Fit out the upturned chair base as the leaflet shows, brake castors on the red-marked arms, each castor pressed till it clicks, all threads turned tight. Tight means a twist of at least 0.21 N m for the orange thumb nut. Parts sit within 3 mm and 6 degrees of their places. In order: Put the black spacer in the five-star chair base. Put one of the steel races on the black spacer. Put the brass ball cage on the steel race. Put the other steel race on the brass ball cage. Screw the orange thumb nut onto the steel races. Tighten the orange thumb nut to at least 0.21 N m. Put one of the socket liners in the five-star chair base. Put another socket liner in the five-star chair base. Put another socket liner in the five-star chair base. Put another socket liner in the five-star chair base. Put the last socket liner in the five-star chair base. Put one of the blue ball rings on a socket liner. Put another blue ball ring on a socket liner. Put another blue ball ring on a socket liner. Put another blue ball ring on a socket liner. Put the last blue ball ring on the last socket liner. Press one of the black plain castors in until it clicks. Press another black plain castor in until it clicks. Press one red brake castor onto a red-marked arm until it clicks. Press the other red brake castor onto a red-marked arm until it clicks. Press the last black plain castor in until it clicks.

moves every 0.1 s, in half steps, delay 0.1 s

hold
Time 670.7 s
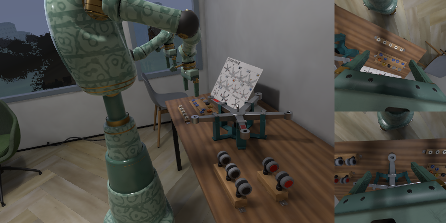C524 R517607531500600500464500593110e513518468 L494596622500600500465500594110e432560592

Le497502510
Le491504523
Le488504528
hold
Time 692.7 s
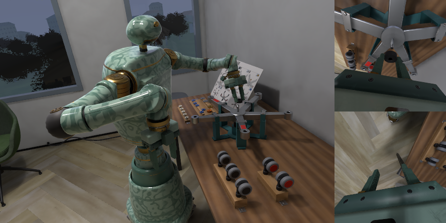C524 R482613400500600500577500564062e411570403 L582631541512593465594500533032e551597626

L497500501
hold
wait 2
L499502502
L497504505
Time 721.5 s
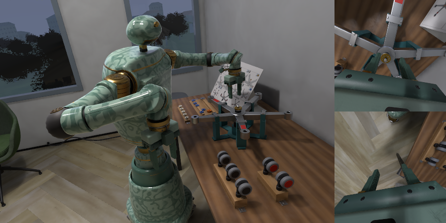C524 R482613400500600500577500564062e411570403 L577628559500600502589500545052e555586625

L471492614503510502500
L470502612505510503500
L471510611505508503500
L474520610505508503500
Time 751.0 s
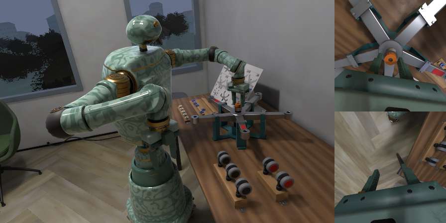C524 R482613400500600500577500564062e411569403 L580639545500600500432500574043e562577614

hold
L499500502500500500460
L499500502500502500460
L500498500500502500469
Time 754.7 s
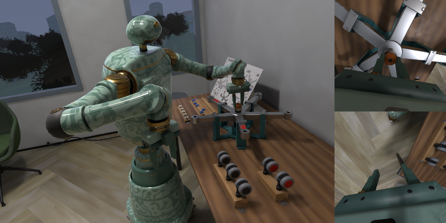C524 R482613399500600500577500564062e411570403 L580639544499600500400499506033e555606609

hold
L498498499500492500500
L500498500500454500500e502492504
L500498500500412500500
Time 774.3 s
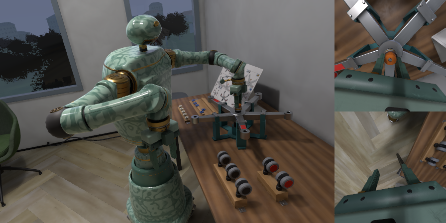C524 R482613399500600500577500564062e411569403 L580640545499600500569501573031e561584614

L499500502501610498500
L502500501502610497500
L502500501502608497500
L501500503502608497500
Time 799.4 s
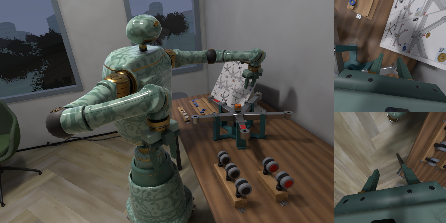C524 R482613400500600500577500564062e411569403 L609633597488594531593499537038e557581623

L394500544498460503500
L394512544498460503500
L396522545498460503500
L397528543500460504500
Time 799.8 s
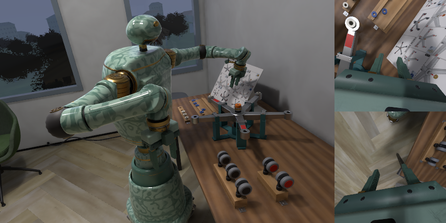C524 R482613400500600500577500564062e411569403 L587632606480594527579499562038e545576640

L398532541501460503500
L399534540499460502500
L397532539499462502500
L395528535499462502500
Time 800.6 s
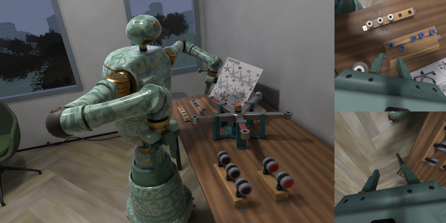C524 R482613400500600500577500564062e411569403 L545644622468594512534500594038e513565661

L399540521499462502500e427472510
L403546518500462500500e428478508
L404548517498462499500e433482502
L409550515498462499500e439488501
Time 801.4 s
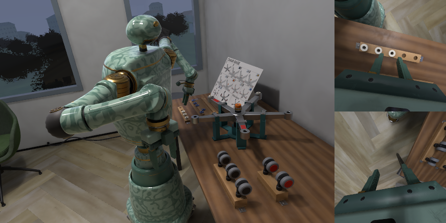C524 R482613400500600500577500564062e411569403 L506664629467594494482500598038e487558664

L490532501500498500500
L500524500
L502512501
hold
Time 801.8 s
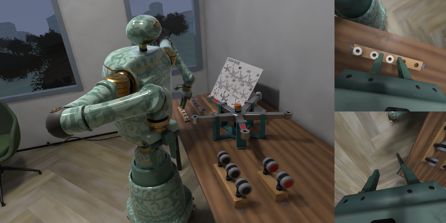C524 R482613400500600500577500564062e411569403 L503671630466594493479500598038e490562664

hold
hold
L500500500
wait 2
L501514503
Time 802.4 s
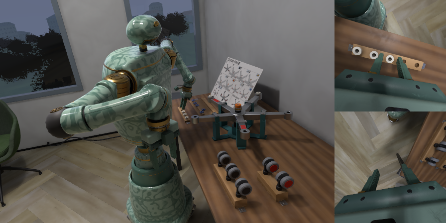C524 R482613400500600500577500564062e411569403 L503671630466594493479500598038e490562664

L503528507
L504534505e542512500
L502530501e550504498
L498518499e537502497
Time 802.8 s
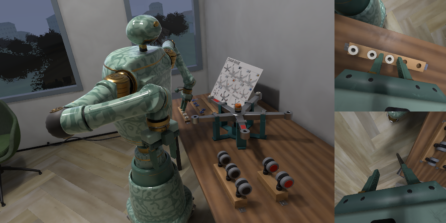C524 R482613400500600500577500564062e411569403 L504676631466594493479500598038e495564664

Le520496498
L500500500
L500500500
hold
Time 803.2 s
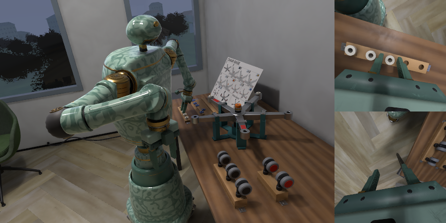C524 R482613400500600500577500564062e411569403 L504678631467594493479500598038e500564663

L500500500500500500462
hold
hold
hold
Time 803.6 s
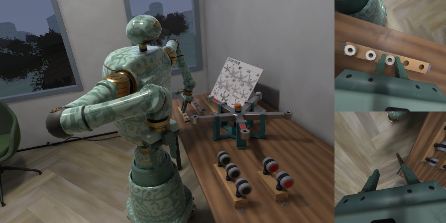C524 R482613400500600500577500564062e411569403 L504678631466594493479500598025e500564663

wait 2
L499482502
L499466502
L500458500
L507456497500502500500
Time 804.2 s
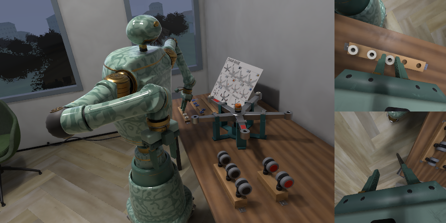C524 R482613400500600500577500564062e411569403 L504672631467594493479500598025e496560663

L522454495500504500500e478480498
L537450489500508500500e490488497
L555440482500510500500e505490496
L568432476500512500500e516492496
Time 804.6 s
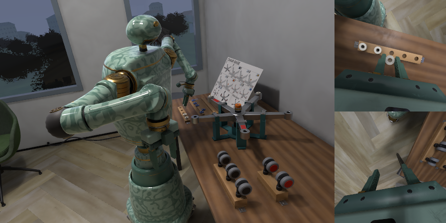C524 R482613400500600500577500564062e411569403 L509663629467594494483500599025e493557663

L573430467499512502500e527498498
L574430463500514500500e537504497
L572430454500514500500e547510496
L568432445500514500500e554516495
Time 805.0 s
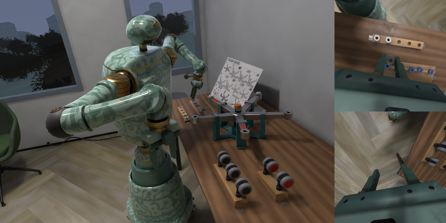C524 R482613400500600500577500564062e411569403 L524649622466594497492500600025e497555663

L561436434500514500500e562524493
L554438425500514500500e572532489
L545442417500512500500
L536448409499512502500
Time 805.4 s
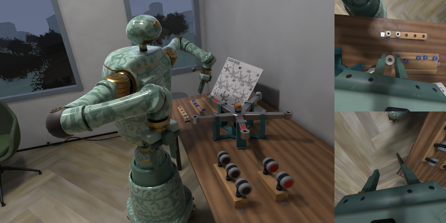C524 R482613400500600500577500564062e411569403 L537635608466594501502500600025e510560661

L525454403499514502500
L519456399500514500500
L507462395498514499500
L495470392498512499500
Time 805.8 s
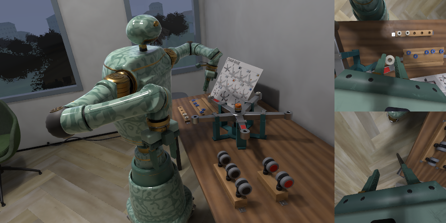C524 R482613400500600500577500564062e411569403 L541626588466594504512499599025e529571654

L484480390500512500500
L476488392499514502500
L468496394497514501500
L461504397497512501500
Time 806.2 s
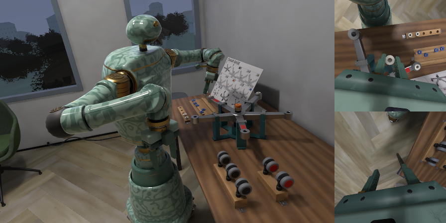C524 R482613400500600500577500564062e411569403 L537622565467594508522499598025e549582635

L456512399497512501500
L455518401498512499500
L456522410498512499500
L460524422497510501500e518536404
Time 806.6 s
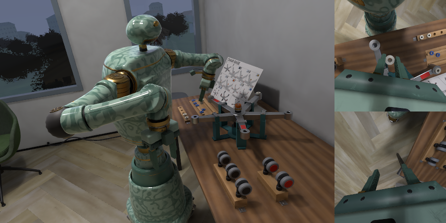C524 R482613400500600500577500564062e411569403 L528625545468594511531499595025e561587611

L468526444497506501500e505538430
L478528463499504502500
L490530482
L497530493
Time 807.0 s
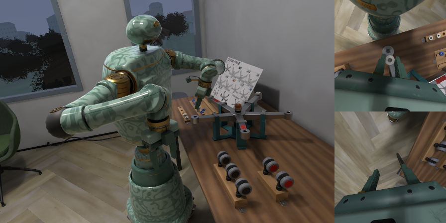C524 R482613400500600500577500564062e411569403 L522632534468594513535499594025e563595594

L500518500
L499506502
L499502502
hold
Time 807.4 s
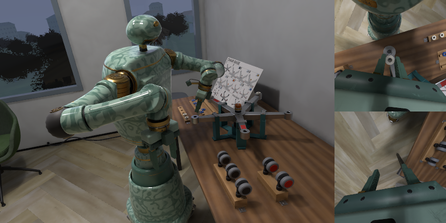C524 R482613400500600500577500564062e411569403 L522634534468594512535500594025e562597594

L500500500
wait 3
L497500501
L492502502
L489502503
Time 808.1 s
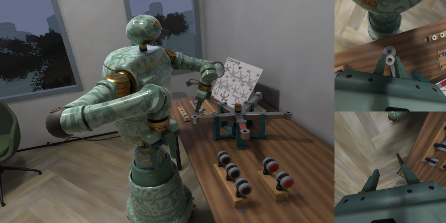C524 R482613400500600500577500564062e411569403 L522634534468594512535500594025e562597594

L488502504
L489504503
L489504503
L489504503
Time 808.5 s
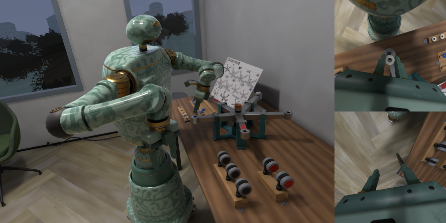C524 R482613400500600500577500564062e411569403 L520635535468594512535500594025e562598594

L489502503
L490504501
L495508501
L497510501
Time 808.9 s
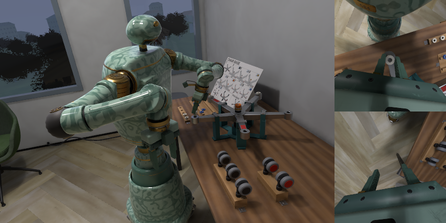C524 R482613400500600500577500564062e411569403 L518636535468594512535500594025e562598594

L499512502
L500512500
L500510500e493516503
L500510500
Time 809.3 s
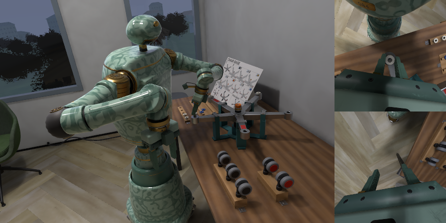C524 R482613400500600500577500564062e411569403 L517639535468594512535500594025e561600595

L499512502
L500512500
L500510500
L499508502
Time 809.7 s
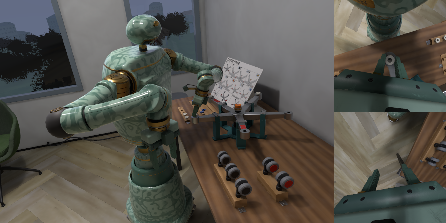C524 R482613400500600500577500564062e411569403 L517641535468594512535500594025e559603595

hold
hold
L500500500498500499513
hold
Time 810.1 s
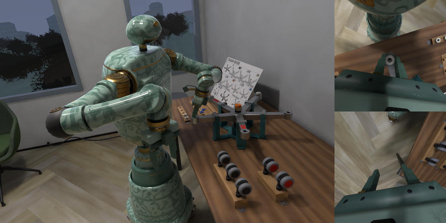C524 R482613400500600500577500564062e411569403 L517642535468594512535500594025e559604595

hold
L500490500
L502474501500502500500
L517464515499508495500
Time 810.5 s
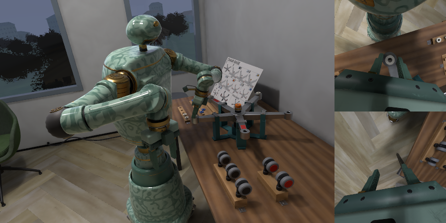C524 R482613400500600500577500564062e411569403 L517642535468594512535500594038e559603595

L537462532498514492500
L556464550496522491500e505462554
L573468565496526488500e494468576
L582476577494528487500e480472591
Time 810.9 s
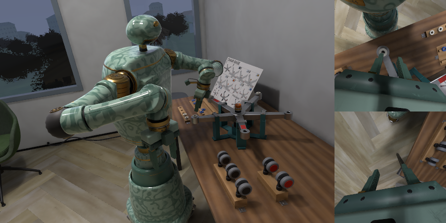C524 R482613399500600500577500564062e411569403 L525634541474596512544501590038e562595601

L584482581492530486500e470474601
L580486585492530486500e459482599
L577490589494530487500e448486597
L572494594494530487500e437488597
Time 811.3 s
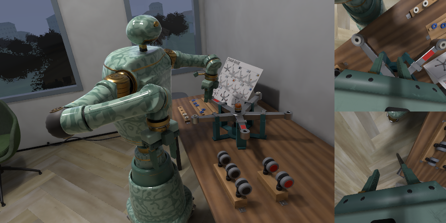C524 R482613400500600500577500564062e411570403 L542630557485598510562501579038e556590622

L565498597491530488500
L550506603490530489500
L537510609490530489500
L522514607490530489500
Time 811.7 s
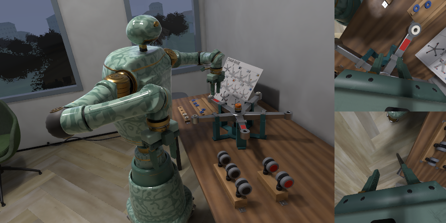C524 R482613400500600500577500564062e411569403 L557630579495600504579502562038e535581648

L509514598490530489500e398330560
L497516594489530491500e405342529
L482522596486528492500e396376517
L466530599485528491500
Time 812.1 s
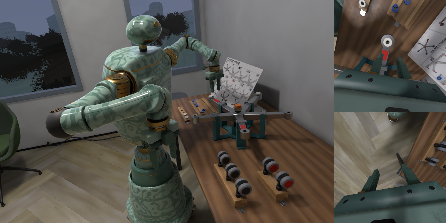C524 R482613400500600500577500564062e411570403 L559633597501600497589501546038e520556656

L450536591484530492500
L436540579484530495500
L425546562486530496500
L414550546486530496500
